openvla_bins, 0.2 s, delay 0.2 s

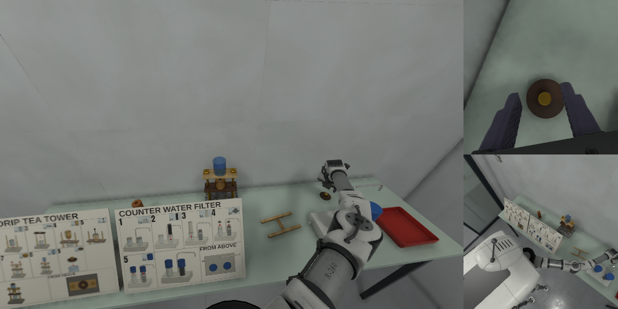R 528 179 836, 38 55 74, 63 43 -64, 44. Base. Camera 700, 0 -82 -57

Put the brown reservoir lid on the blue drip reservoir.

128 139 136 128 128 128 103 128 128 128
